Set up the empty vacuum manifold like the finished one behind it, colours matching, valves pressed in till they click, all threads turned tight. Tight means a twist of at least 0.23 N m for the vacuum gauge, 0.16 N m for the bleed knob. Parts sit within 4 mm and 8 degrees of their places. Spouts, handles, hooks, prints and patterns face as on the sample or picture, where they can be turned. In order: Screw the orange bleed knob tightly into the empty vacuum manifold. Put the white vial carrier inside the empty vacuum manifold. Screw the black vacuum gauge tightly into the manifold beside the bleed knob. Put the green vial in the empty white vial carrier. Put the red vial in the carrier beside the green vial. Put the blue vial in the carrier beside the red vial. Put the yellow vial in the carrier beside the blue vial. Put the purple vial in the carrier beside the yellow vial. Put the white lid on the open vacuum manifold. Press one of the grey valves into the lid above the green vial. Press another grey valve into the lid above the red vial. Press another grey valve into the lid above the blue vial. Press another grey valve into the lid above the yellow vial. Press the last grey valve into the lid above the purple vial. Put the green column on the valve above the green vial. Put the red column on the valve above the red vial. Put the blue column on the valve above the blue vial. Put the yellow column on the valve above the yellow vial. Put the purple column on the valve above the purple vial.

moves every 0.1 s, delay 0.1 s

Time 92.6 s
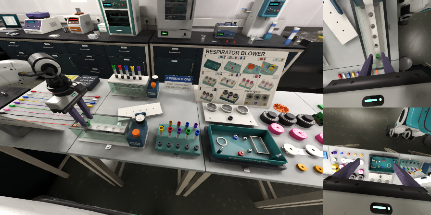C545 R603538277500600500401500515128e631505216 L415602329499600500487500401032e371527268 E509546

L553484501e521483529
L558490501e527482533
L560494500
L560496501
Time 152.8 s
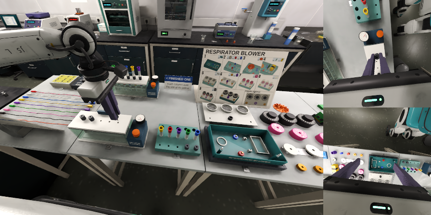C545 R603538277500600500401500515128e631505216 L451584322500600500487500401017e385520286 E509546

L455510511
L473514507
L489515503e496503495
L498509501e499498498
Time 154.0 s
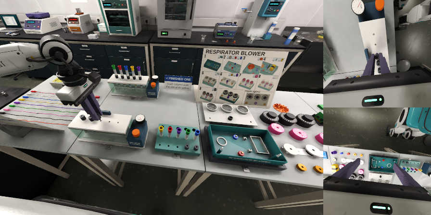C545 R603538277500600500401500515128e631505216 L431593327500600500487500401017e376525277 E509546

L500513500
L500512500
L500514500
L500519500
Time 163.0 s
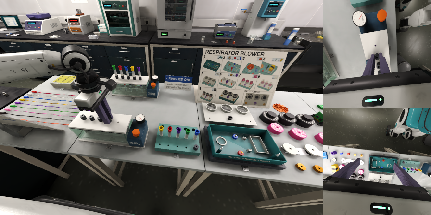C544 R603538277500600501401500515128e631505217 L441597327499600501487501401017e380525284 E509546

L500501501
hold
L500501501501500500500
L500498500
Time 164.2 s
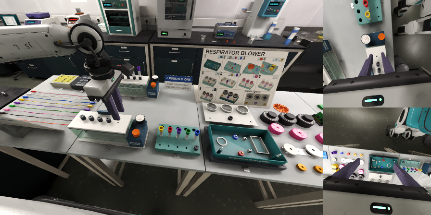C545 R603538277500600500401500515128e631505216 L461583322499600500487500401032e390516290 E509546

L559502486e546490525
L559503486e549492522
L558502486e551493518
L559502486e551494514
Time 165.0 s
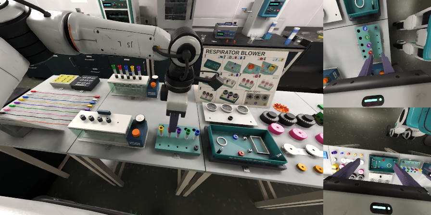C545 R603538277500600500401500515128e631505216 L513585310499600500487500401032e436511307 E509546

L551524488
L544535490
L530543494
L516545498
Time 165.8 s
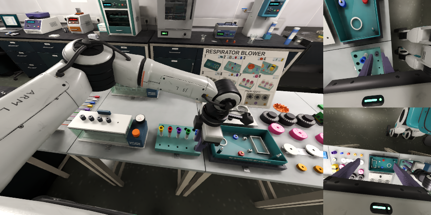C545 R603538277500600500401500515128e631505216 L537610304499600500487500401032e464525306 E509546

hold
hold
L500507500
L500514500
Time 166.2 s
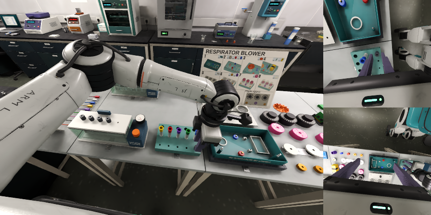C545 R603538277500600500401500515128e631505216 L537611305499600500487500401032e464526307 E509546

L500516500
L501514501500500500478
L501509500
hold
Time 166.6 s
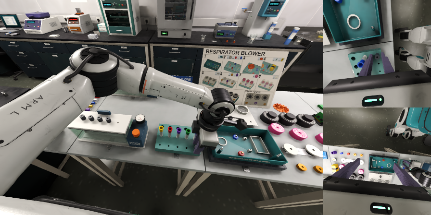C545 R603538277500600500401500515128e631505216 L537618305499600500487500401032e465529307 E509546

hold
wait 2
L500499500
L500492500
L498482501
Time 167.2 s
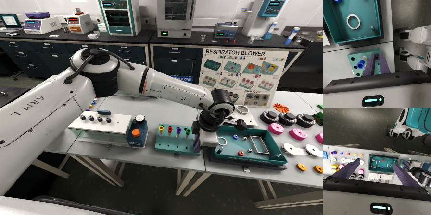C545 R603538277500600500401500515128e631505216 L537618305499600500487500401017e465529307 E509546

L488470503e486478502
L476462506
L459464510
L447471513
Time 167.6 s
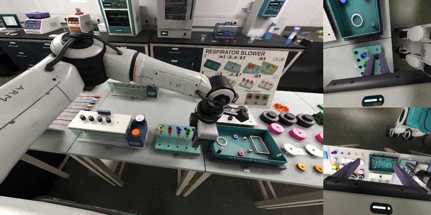C545 R603538277500600500401500515128e631505216 L532605306500600501487501401017e458521308 E509546

L442477514
L440481514
L439483515
L438485515
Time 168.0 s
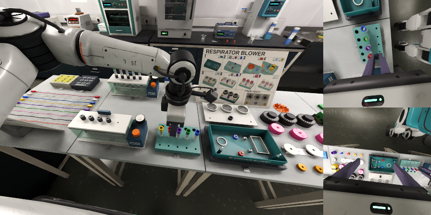C545 R603538277500600500401500515128e631505216 L507594312500600501487501401017e433515308 E509546

L438486515e443496483
L438487515e446497479
L438489515e449501476
L438491515e452504473
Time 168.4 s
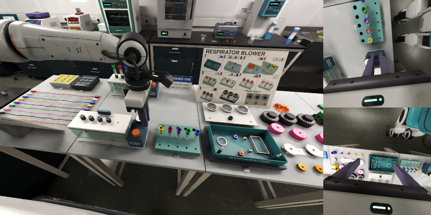C545 R603538277500600500401500515128e631505216 L480588318500600500487501401017e407513301 E509546

L441496515
L448502513
L466510508
L486515504
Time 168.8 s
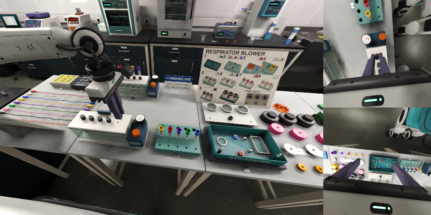C545 R603538277500600500401500515128e631505216 L455586324500600500487500401017e388517289 E509546

L497511501
hold
L500500500
hold
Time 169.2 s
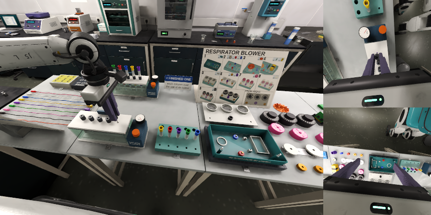C545 R603538277500600500401500515128e631505216 L451590325499600500487500401017e386519288 E509546

hold
L501503500
L501507500
L500511500
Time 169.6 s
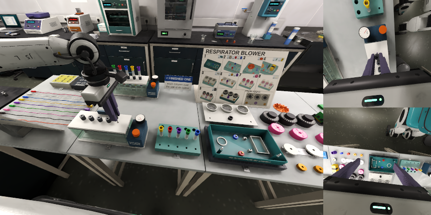C545 R603538277500600500401500515128e631505216 L451591325499600500487500401017e386519288 E509546

L500513500
L500513500
L500513500
L500515501
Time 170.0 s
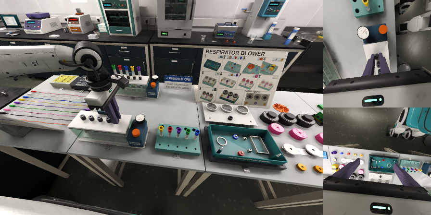C545 R603538277500600500401500515128e631505216 L451596325499600500487500401017e386521289 E509546

L500512501
L500517500
L500521500
hold
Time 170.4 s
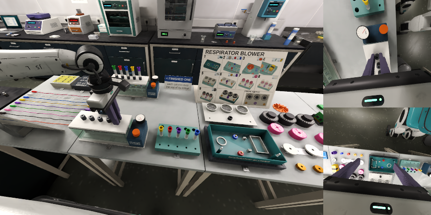C544 R603538277500600501401500515128e631505217 L451597326499600501487501401017e386522290 E509546

hold
L500511500
L500502500499500499511e499497498
L500501500
L500500501
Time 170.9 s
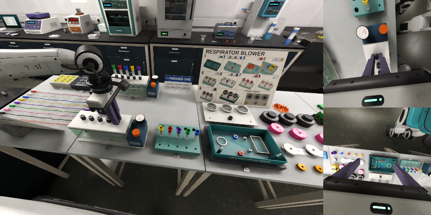C545 R603538277500600500401500515128e631505216 L451597325499600500487500401017e387521288 E509546

hold
hold
L500500500
L500498500
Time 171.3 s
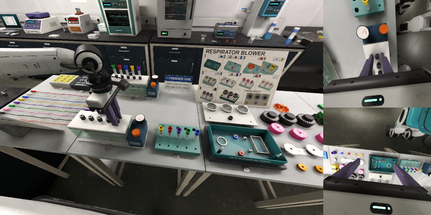C545 R603538277500600500401500515128e631505216 L451597325499600500487500401028e387521288 E509546

L500492500
L503485500500500500507
L517480498
L534479497
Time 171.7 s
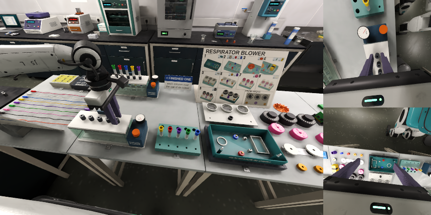C545 R603538277500600500401500515128e631505216 L452594325500600500487500401028e387520288 E509546

L550488496
L559498494e546489528
L563505493e552491527
L563506494
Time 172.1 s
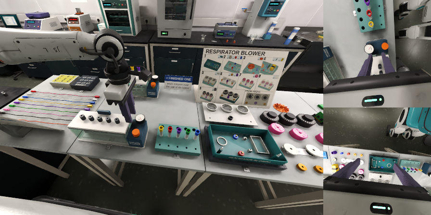C545 R603538277500600500401500515128e631505216 L472588323499600500487500401035e402515298 E509546

L562507494
L562508494
L562510494
L562511495
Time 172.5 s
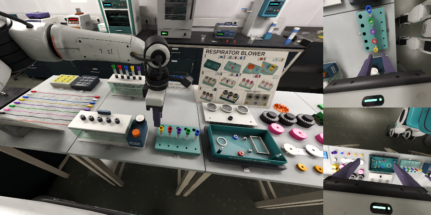C545 R603538277500600500401500515128e631505216 L499591321499600500487500401035e427515307 E509546

L558512495
L551513495
L533514498e532508497
L515514500e514504498
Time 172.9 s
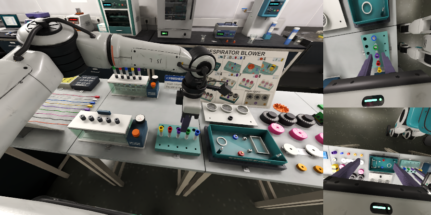C545 R603538277500600500401500515128e631505216 L524597318499600499487499401035e451519309 E509546

L504509501e503503500
hold
hold
hold
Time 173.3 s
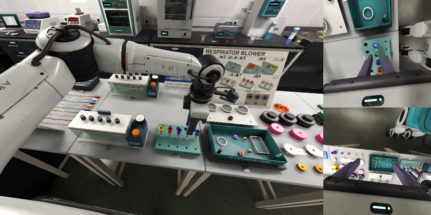C545 R603538277500600500401500515128e631505216 L528600318499600500487500401035e456520308 E509546

L499508501
L499515501
L499518501
L500516501500500500482
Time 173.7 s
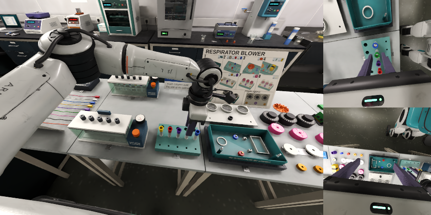C545 R603538277500600500401500515128e631505216 L528604318500600500487500401035e455522308 E509546

L500510500
L500503500
hold
hold
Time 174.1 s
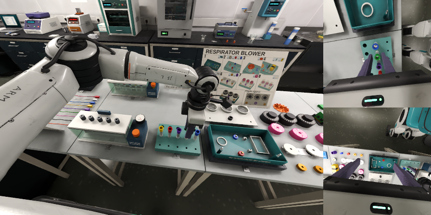C545 R603538277500600500401500515128e631505216 L528608318499600500487500401029e456524309 E509546

hold
L500498500
L500491500500500500495
L500481500
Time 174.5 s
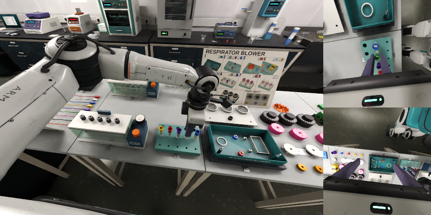C545 R603538277500600500401500515128e631505216 L528607318500600500487500401020e456524309 E509546

L498464501
L495450501
L488442501
L479441501
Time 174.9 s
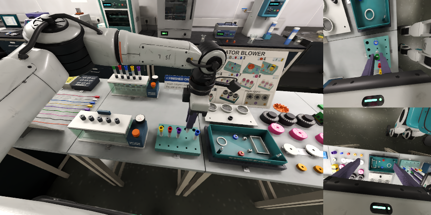C545 R603538277500600500401500515128e631505216 L527590319500600500487500401020e453517308 E509546

L465448503
L454458505
L444473506e449487494
L438487507e444494492
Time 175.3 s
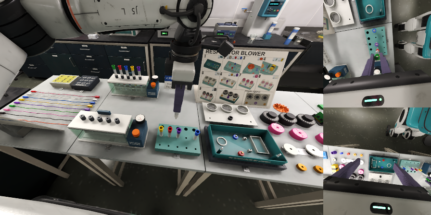C545 R603538277500600500401500515128e631505216 L510569320500600501487501401020e439506306 E509546

L435497507
L435502507
L435505507
L435505506
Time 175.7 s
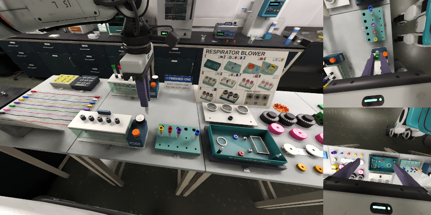C545 R603538277500600500401500515128e631505216 L482567323500600500487500401020e413506301 E509546

L435505507e451512475
L434505507e455512472
L435504507e459514470
L435504507e463516469
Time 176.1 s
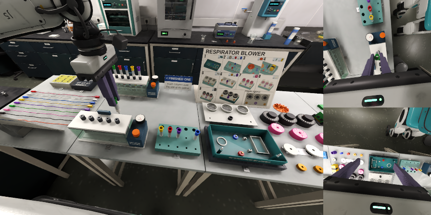C545 R603538277500600500401500515128e631505216 L453569326500600500487500401020e391513290 E509546

L435505507e468516469
L436506507
L440508506
L446511506
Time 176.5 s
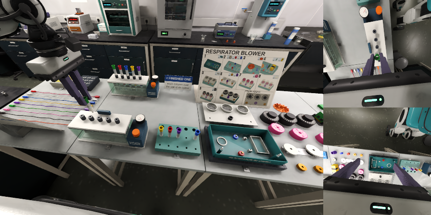C545 R603538277500600500401500515128e631505216 L425571328500600500487500401020e376520276 E509546

L465514504
L485515502
L496510501
hold
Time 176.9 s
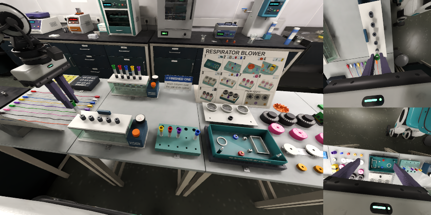C545 R603538277500600500401500515128e631505216 L412577329500600500487500401020e371525268 E509546

hold
hold
L501502500
L501504500
L500506500
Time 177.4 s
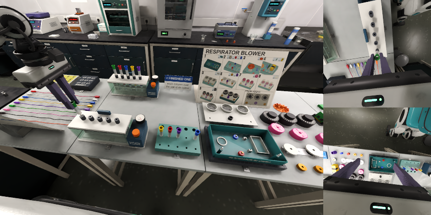C545 R603538277500600500401500515128e631505216 L412578330499600500487500401020e371525268 E509546

L500507500
L500509499
L500511499
L500512499
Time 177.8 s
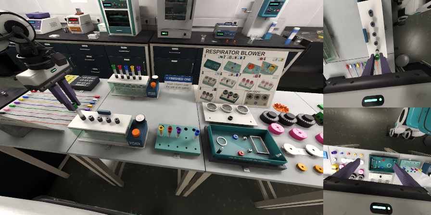C545 R603538277500600500401500515128e631505216 L412580330499600501487500401020e371526268 E509546

L500513499
hold
hold
hold
L500504500
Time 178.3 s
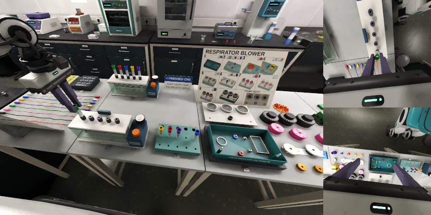C545 R603538277500600500401500515128e631505216 L412582330499600501487501401020e370527268 E509546

L500501500499500500511
L500500499
hold
hold
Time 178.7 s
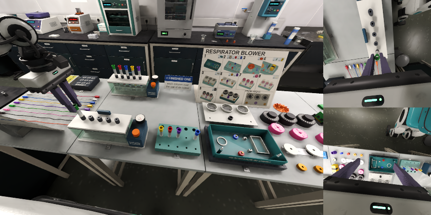C545 R603538277500600500401500515128e631505216 L412582329499600500487500401020e371526268 E509546

L500500500
hold
L500499500
L500493500
